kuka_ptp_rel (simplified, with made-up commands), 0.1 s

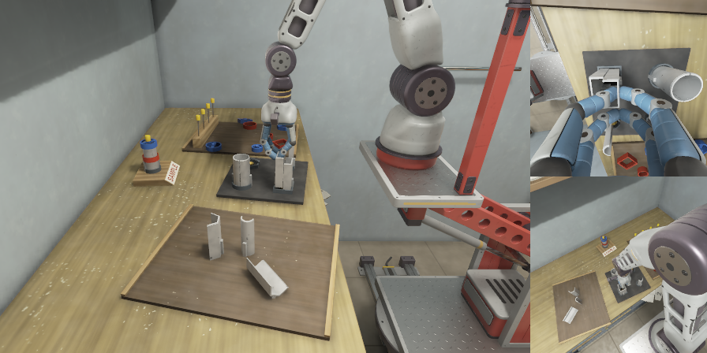R joints -1 18 137 1 25 9, 629 10 118, 0 1 -100, 99 -16 -1, 0, tips 18 -6 146, 18 7 146, -18 6 146, -18 -4 146. Torso joints 441. Base. Camera 672 915 531, -1 -88 -48, -100 0 1

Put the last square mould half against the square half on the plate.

PTP_REL {A1 -0.15, A2 0.33, A3 0.10, A4 0.02, A5 -0.43, A6 0.13}
